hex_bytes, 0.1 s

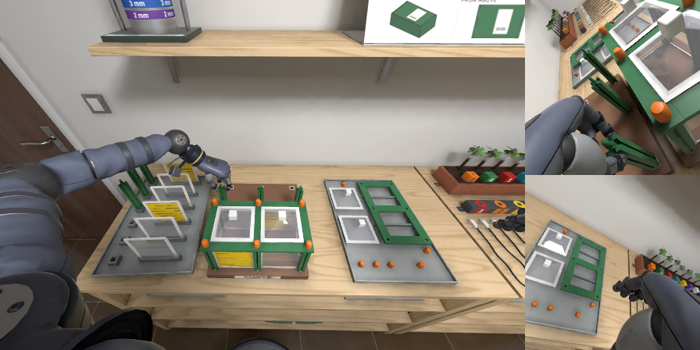R 467 343 155, 0 100 0, 31 0 95, 96, tips 15 -12 123, 21 106 124, 4 106 125, -13 107 122, -28 104 102. L -147 523 466, 2 100 0, -100 2 0, 6, tips 15 -32 124, 15 -62 125, 6 -44 63, -10 -43 56, -22 -42 51. Base. Head 18 44. Camera 693, 0 70 72, 100 0 0

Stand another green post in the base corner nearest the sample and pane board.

8008008008008008000008008008008008008008008008008008008008008008007FF7FF80B800800800FFF800800800800800800800800800800800800800800800800800800800800
